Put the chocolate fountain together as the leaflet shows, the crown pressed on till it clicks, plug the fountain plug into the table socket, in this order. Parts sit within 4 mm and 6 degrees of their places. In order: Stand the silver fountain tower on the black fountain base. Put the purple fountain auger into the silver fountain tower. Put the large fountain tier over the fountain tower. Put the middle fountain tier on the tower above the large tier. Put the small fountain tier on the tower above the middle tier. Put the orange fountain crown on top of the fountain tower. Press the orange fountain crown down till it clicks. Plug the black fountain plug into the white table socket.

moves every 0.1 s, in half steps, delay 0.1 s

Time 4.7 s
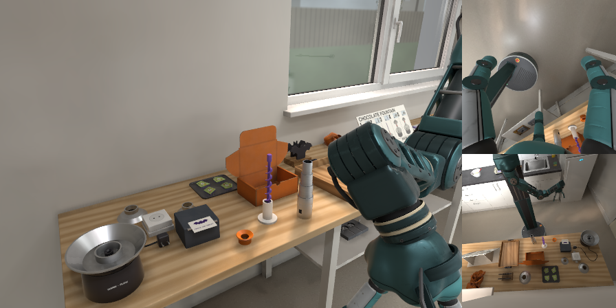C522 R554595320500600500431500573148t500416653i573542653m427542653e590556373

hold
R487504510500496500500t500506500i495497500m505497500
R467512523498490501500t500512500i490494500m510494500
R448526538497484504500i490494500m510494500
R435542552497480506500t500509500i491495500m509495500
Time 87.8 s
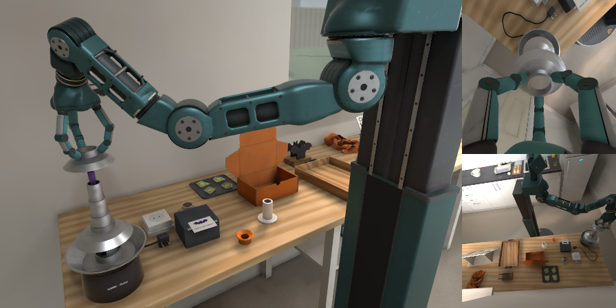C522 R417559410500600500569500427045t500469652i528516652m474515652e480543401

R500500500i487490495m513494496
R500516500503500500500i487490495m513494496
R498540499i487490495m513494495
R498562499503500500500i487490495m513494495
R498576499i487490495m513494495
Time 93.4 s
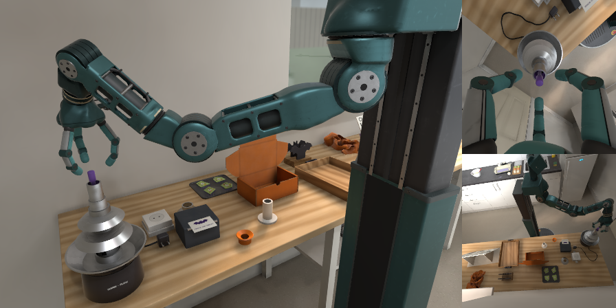C522 R418566412499600501569501428064t500459652i535520652m465520653e482551402

R532482586501504508500
R537512595501504508500
R537532592502506507500
R538548585502508504500
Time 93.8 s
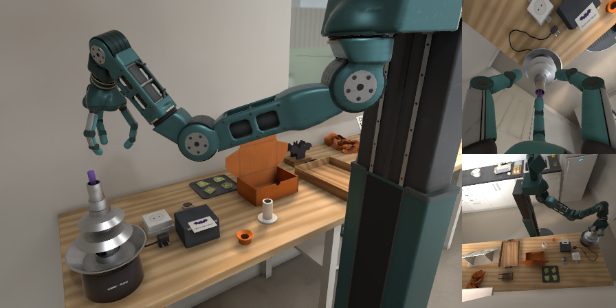C522 R425564431493600501567505426065t500459652i535520652m465520653e483555412

R537556579502508501500
R537562574503508500500
R535566573503508500500
R534570571500508500500
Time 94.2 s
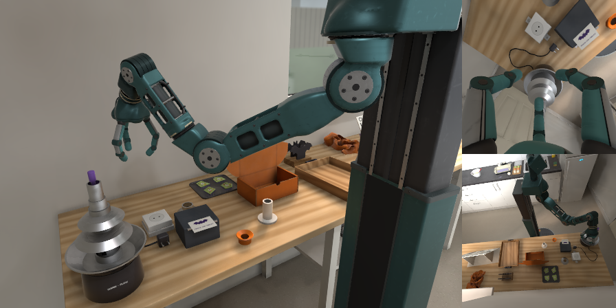C522 R432576448492600503562508422065t500459652i535520652m465520653e490567422

R534572568500508497500
R532572567500506497500
R530574566500506497500
R530576566500506497500
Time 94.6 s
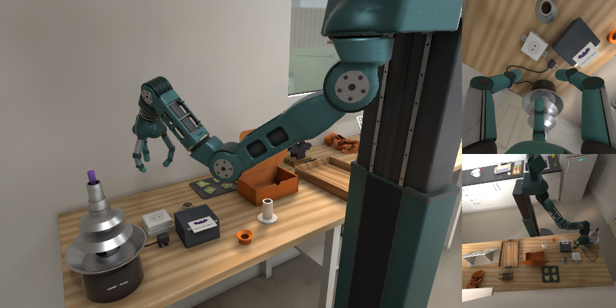C522 R439592463493600503558506419065t500459652i535520652m465520653e499578429

R530574566500504497500
R530574566498504496500
R530576566498502496500
R529574567498502496500
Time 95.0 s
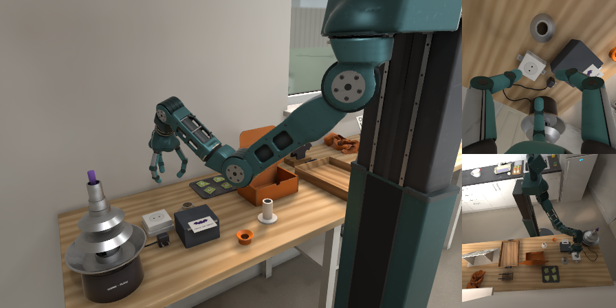C522 R446608477496600502556503417065t500459652i535520652m465520653e508584434

R529572567498500496500
R527568563500498497500
R525562556500496497500
R519548543
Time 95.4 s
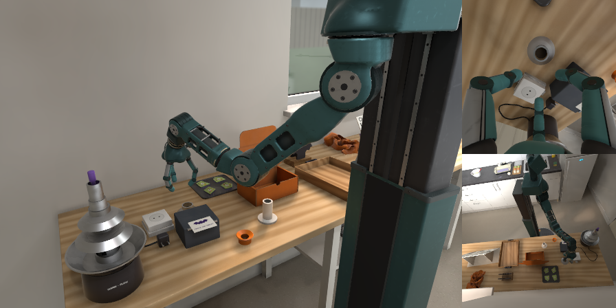C522 R452623491499600500556501417065t500459652i535520652m465520653e514587440

R511532530500496500500
R505516515
hold
hold
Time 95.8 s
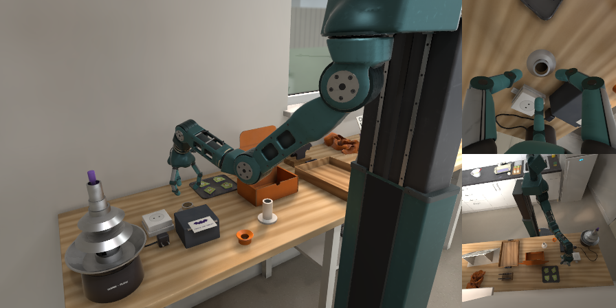C522 R454629497500600500558500419065t500459652i535520652m465520653e516587443

hold
hold
R503526500
R505554497
R508570497
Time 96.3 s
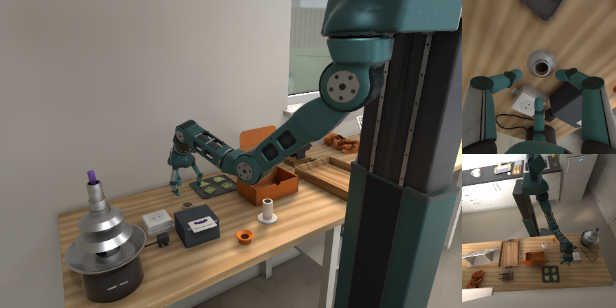C522 R455631496500600500558500419065t500459652i535520652m465520653e516587443

R507570498t500502500i498499500m503499500
R506558500t500504500i496498500m504497500
R501540498t500504500
R500520500t500501500i500500501m501500500
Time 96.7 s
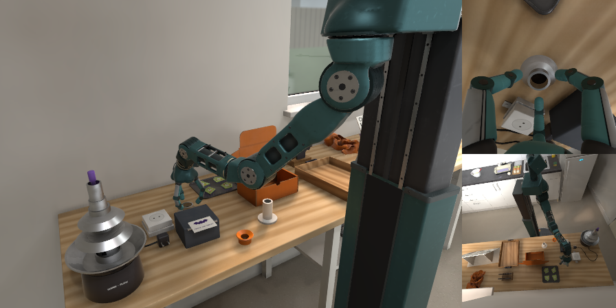C522 R456644496500600500558500419063t500460652i534520652m466520653e519590441

R500508500t500503499i496497499m505497498
Rt500502500i499499500m501500500
Rt500503500i496498499m504498499
Rt500500501i499500501m500500501
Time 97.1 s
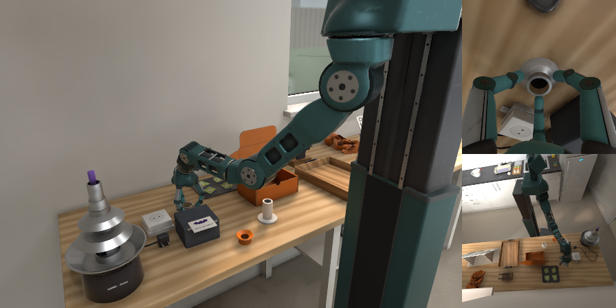C522 R456648496500600500558500419053t500464652i530517652m471517652e519590441

Rt500504501i497498501m503498501
Rt500504500i497498500m503498500
Rt500505500i495497500m504498500
Rt500506500i495497500m505497500
hold
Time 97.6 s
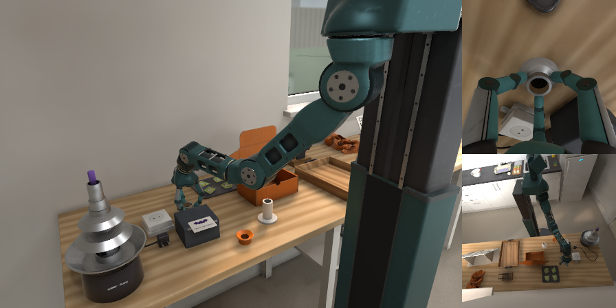C522 R456648496500600500558500419045t500468652i527515652m474515652e519590441

Rt500505500i498499500m504498500
Rt500503498i495497498m504498498
Rt500507497i490494496m509495496
Rt500510495i485491493m514492493
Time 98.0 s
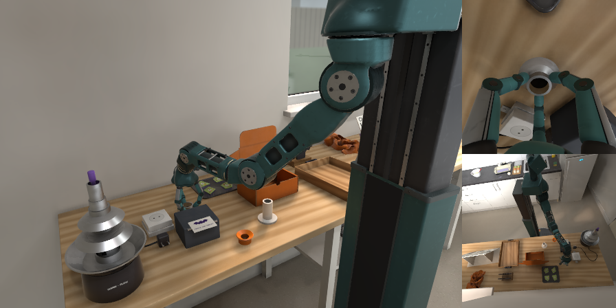C522 R456648496500600500558500419040t500472653i525514653m476514653e519590441

Rt500511496
hold
hold
R498474499
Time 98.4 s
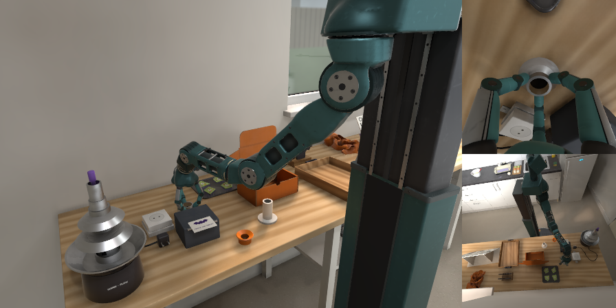C522 R456648496500600500558500419038t500473652i524514652m477514652e519590441

R498448499
R497432497
R497428492
R484422476501498498500
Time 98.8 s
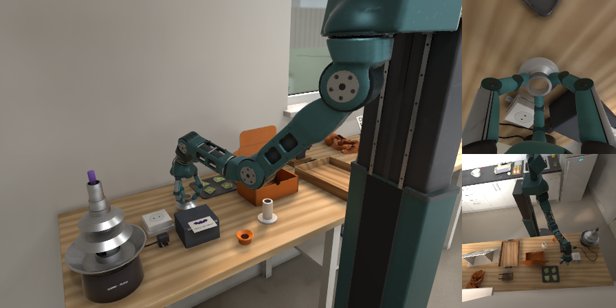C522 R456637496500600500558500419038t500473652i524514652m477514652e518590441

R471416460501496498500
R465414449498494499500
R465416446498492499500
R465416443500492500500
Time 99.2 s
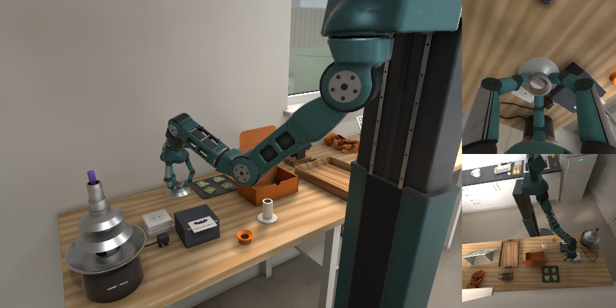C522 R450620487500600500561500421038t500473652i524514652m477514652e513587440

R465414443500492500500
R467414443498492499500
R467414443498492499500
R469416441498492499500
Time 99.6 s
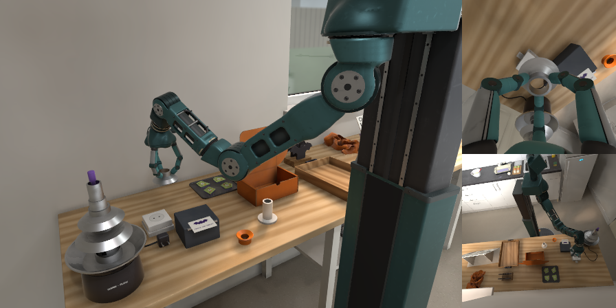C522 R443601474500600500566500425038t500473652i524514652m477514652e505580437

R469416441500492500500
R470418440500492500500
R470418437500490500500
R470420434498490499500
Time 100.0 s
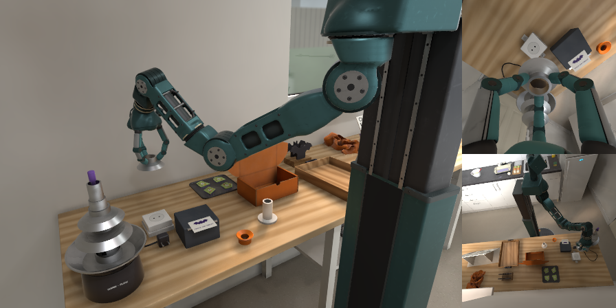C522 R436583461500600501570500429038t500473652i524514652m477514652e496571432

R468422433498490499500
R466426429499488502500
R467430424499488502500
R470438419500486500500
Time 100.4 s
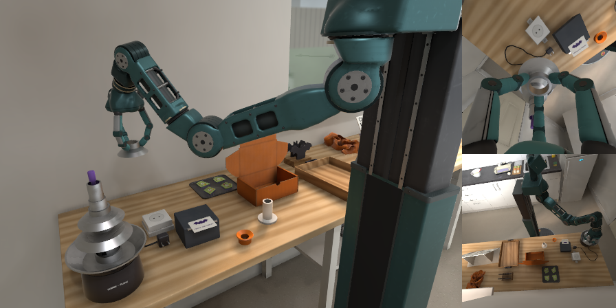C522 R429567447500600500576500435038t500473652i524514652m477514652e487559426

R469444413500484500500
R469458407500482500500
R469472404499482502500
R472494407499482502500
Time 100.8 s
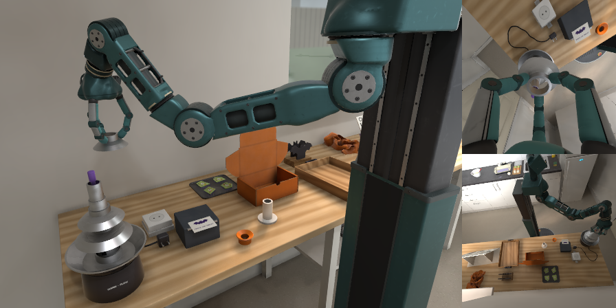C522 R422556428500600500583500445038t500473652i524514652m477514652e482548415

R478514418500484500500
R484524439500488500500
R491524461500492500500
R497516482
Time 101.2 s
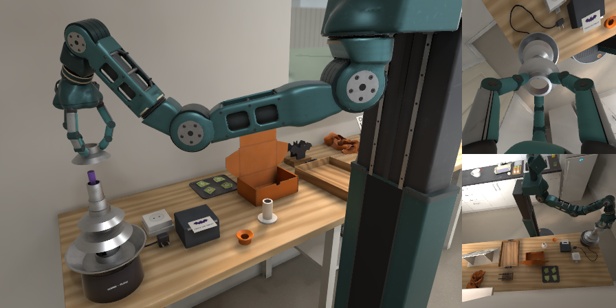C522 R418559412500600500589500454038t500473652i524514652m477514652e481547405

R500506494499498502500
hold
hold
hold
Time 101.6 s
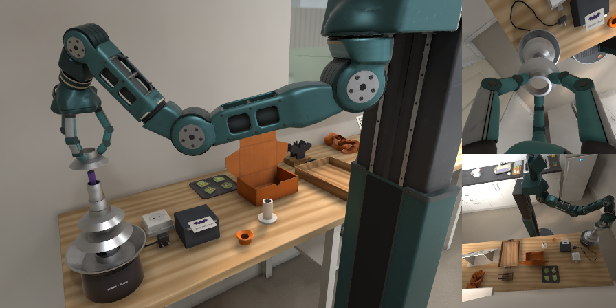C522 R418561410500600500589500455038t500473652i524514652m477514652e481548404

R500524500501500498500
R498548499504500498500t500510497m514494495
R498558499m514494495
R500554500m514494495
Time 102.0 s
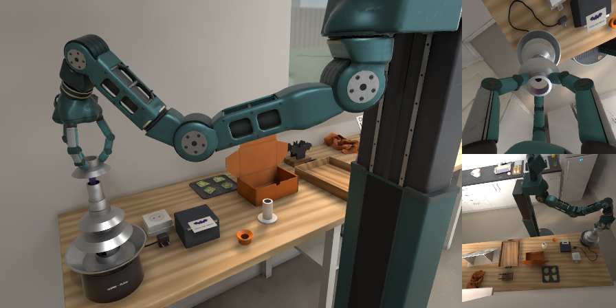C522 R418566410501600501589500455038t500473652i524514652m477514652e482552403

R502546501m514494495
R502538501m514494494
R500528500m514494494
R500520500m514494494
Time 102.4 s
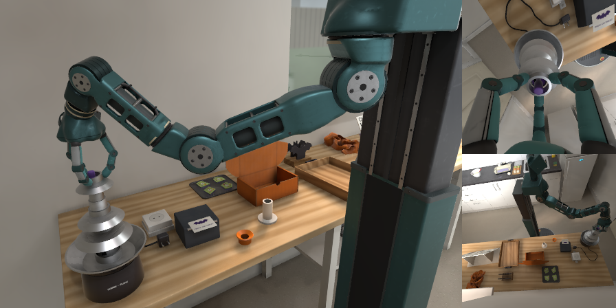C522 R417576410501600502589500455038t500473652i524514652m477514652e485559403

R500512500m514494495
R500504500i485493494m514494495
Ri485493494m514494494
Ri486493494m514494494
Ri486493494m514494494
Ri485493494m514494494
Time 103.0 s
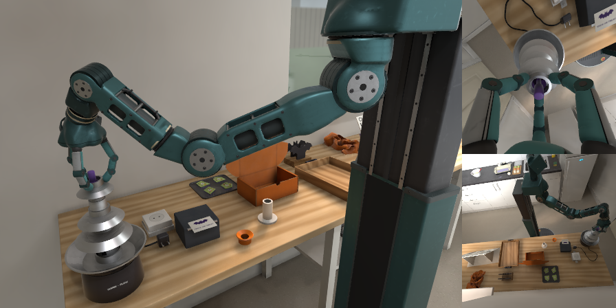C522 R417579410501600502589500455038t500473652i524514652m477514652e486561403

R500508500i485493494m514494494
R500526500i485493494m514494494
R500538500i485493494m514494495
R500540500i485493494m514494495
R500528500i485493494m514494494
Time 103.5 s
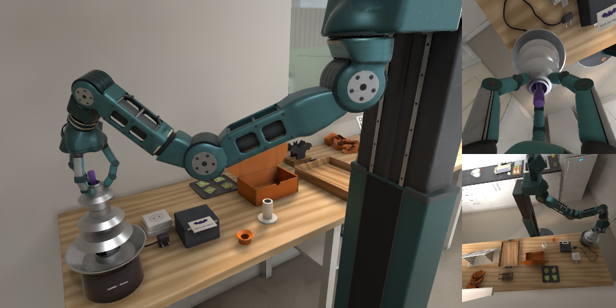C522 R417583410501600502589500455038t500473652i524514652m477513652e487564403

R501514498i485493494m514494494
Ri485493494m514494494
Ri485493494m514494495
Ri485493494m514494495
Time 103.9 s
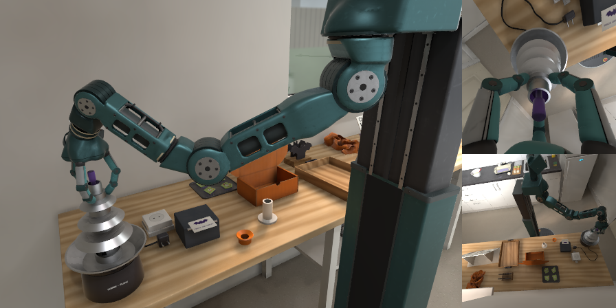C522 R417587410500600502589500455038t500473652i524514652m477513652e488566403

Rt500505498i492496497m507497497
Rt500499500i499500500m501500500
Ri501500500m499500500
Rt500498500i501501500m499501500
Rt500498500i502501500m498501500
Rt500497500i502501500m498501500
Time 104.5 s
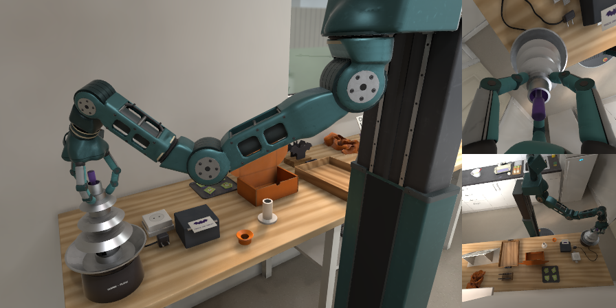C522 R417587410500600502589500455042t500471652i525515653m475514652e488566403

Rt500495500i505503500m495503500
Rt500495500m495503500
hold
hold
hold
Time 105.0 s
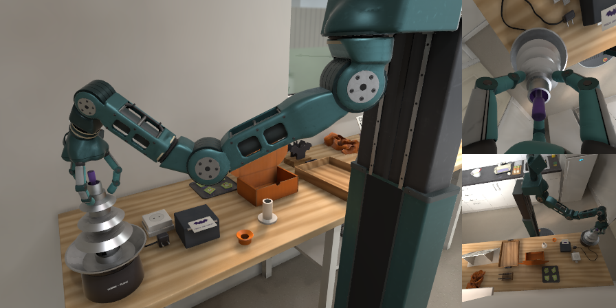C522 R417587410501600502589500455054t500464652i530518653m470518652e488566403

hold
R500474500
R500448500
R500426500
R505422504t500497500i503502500m498501500
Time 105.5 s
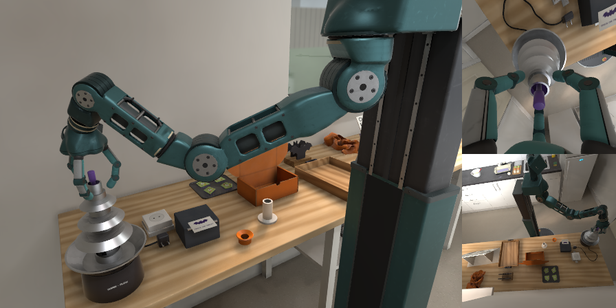C522 R417582410500600502589500455055t500464652i531518653m469518652e487563403

R522430514500498503500t500492500i508504500m493504500
R545450528500498506500t500490500i509505500m491505500
R565488540501502508500t500493500m493504500
R579520549501506511500
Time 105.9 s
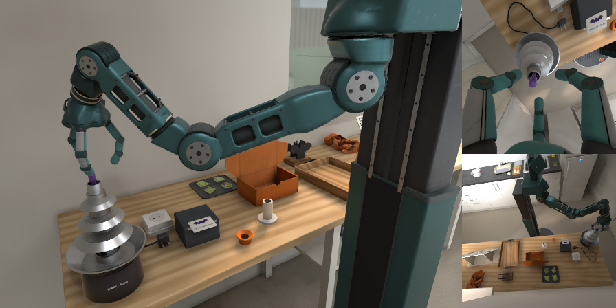C522 R422568413498600502590503456067t500458652i536521653m464521652e484558405

R582544552502510510500
R580554551501514508500
R576558550500516506500
R572562548500516506500
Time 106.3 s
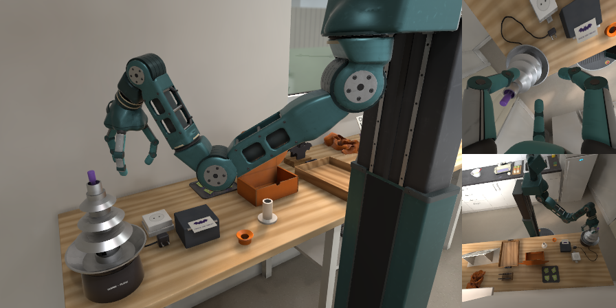C522 R439575424489599503586511450074t500455652i540523653m461523652e494576411

R570564547500518506500
R572566546502520504500
R568566543500520503500
R568568543499522502500
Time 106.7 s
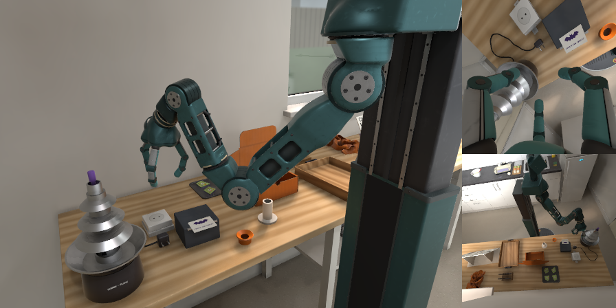C522 R454588434485599505578515439074t500455652i540523653m461523652e509591415

R567568542498522499500
R568568540498522499500
R569568536497522497500
R572566533498524496500
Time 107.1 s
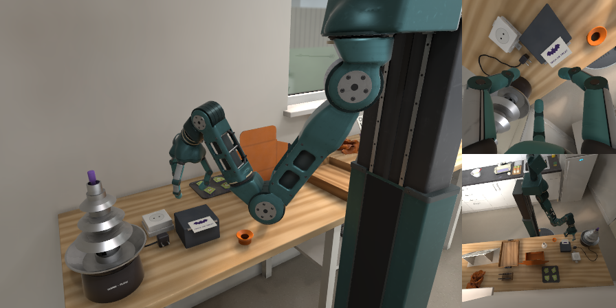C522 R469603443485599506567514427074t500455652i540523653m461523652e526602417

R576564528498524493500
R578562525495522490500
R582558521494518489500
R586556513494516489500
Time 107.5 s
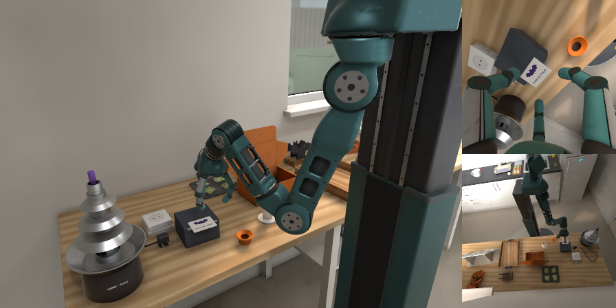C522 R483615449490599506555511417074t500455652i540523653m461523652e542609415

R584548504494512489500
R578538496495508490500
R560528491495504493500
R541520493498502496500
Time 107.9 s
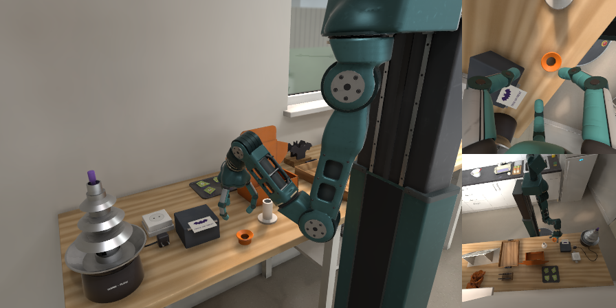C522 R503627451498600501546502411074t500455652i540523653m461523652e557612410

R520512496
R506504500
hold
hold
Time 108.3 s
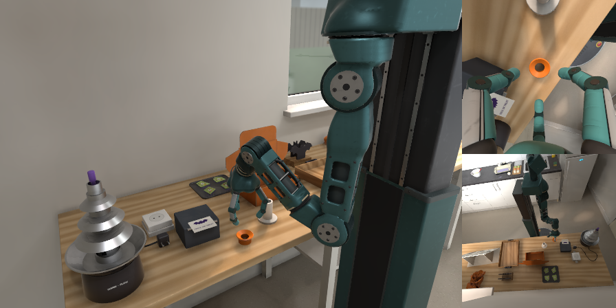C522 R509630450500600500545500411074t500455652i540523653m461523652e562612407

hold
R501526498
R501554498
R503570500
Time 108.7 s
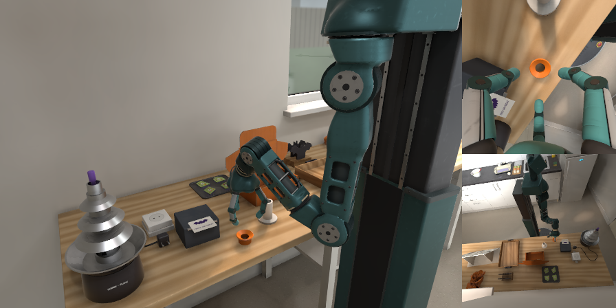C522 R508632450500600500545500411074t500455652i540523653m461523652e563612406

R502570501t500503500i497499500m502499500
R500558500t500502500m503498500
R500540500500500500500t500506499i492495499m508496499
R500520500t500501500i499500500m501500500
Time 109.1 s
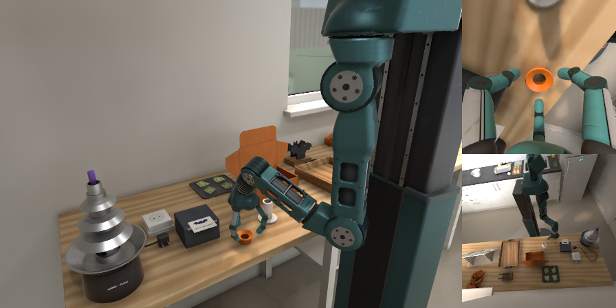C522 R509646450500600500545500411071t500456652i538522653m462522652e570612403

Rt500505499i494497499m505497499
Rt500500501i501501500m499501500
hold
Rt500501501i498499501m501499501
Rt500505500i496498501m503498501
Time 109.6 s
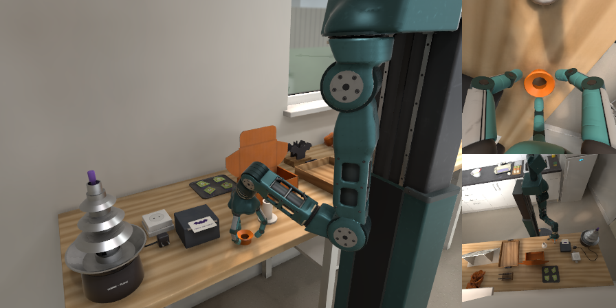C522 R509649450500600500545500411064t500459653i535520652m465520652e571612402

Rt500506499i496498500
Rt500506500i495497500m504498500
Rt500505500i495497500m505497500
Rt500505500m505497500
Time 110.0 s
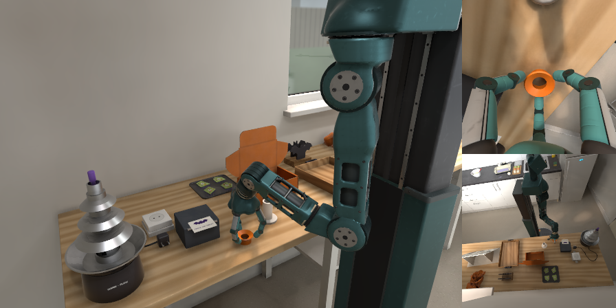C522 R509649450500600500545500411055t500465652i531518653m468518653e571612402

Rt500501500i499499500m501499500
Rt500506498i492496497m507496497
Rt500511496i486492494m514492494
Rt500514495i482490492m518490493
Ri483490493
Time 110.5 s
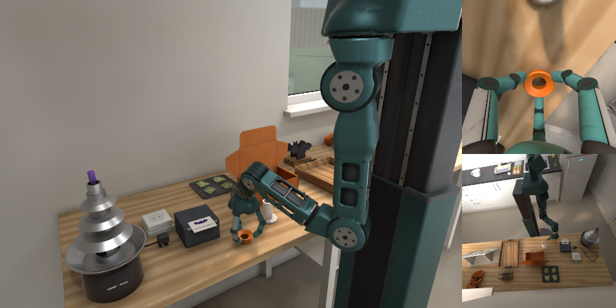C522 R509649450500600500545500411050t500467653i529517653m470517653e571612402

hold
hold
R500476500
R500450500
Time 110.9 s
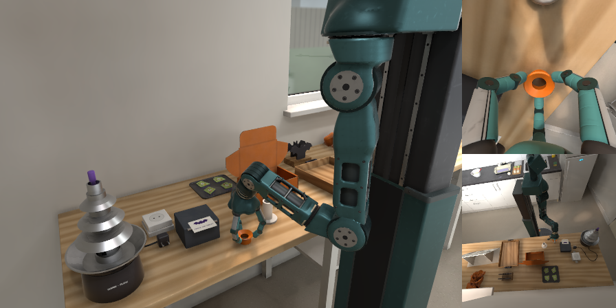C522 R509648450500600500545500411048t500468652i528516652m471517652e571612402

R497434500
R492426501500502500500
R475420508
R457418513498502499500
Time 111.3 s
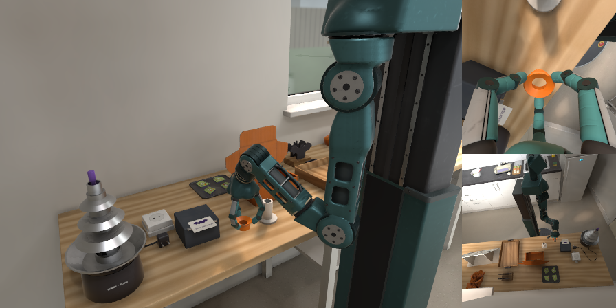C522 R508634450500600500545500410048t500468652i528516652m471517652e565612405

R433424516498500499500
R418434519500496500500
R410440515500492500500
R409444511500490500500
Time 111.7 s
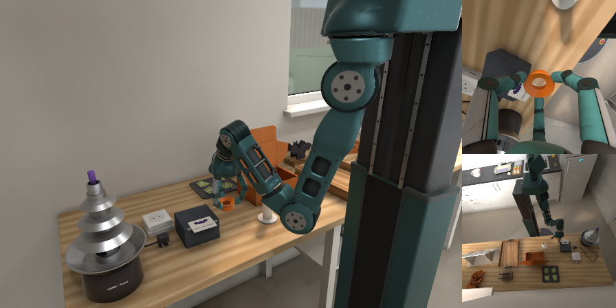C522 R493618454500600500546500411048t500468652i528516652m471517652e544609416

R408444505500490500500
R409442501500488500500
R410440497500486500500
R412440492499486502500
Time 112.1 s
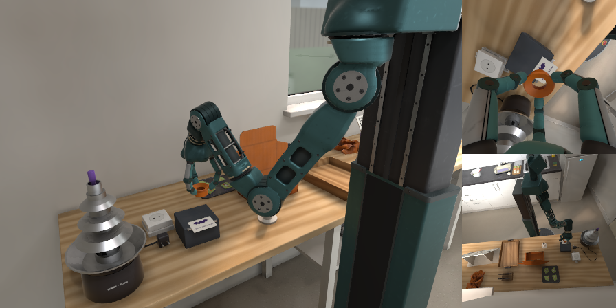C522 R476607454501600500552500415048t500468652i528516652m471517652e524600423

R412438485500486503500
R415434482500486503500
R420432476500484500500
R423432470500484500500
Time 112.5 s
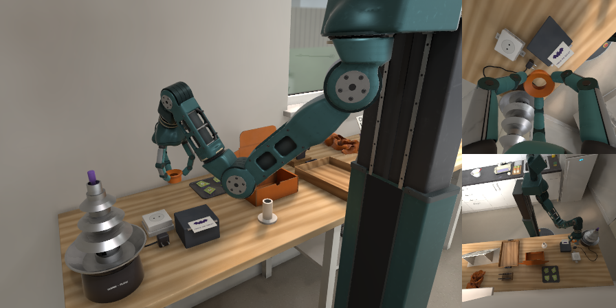C522 R454592451501600500562499422048t500468652i528516652m471517652e507587425

R425430467500484503500
R428428461500484503500
R433430455500482500500
R435430450500482500500
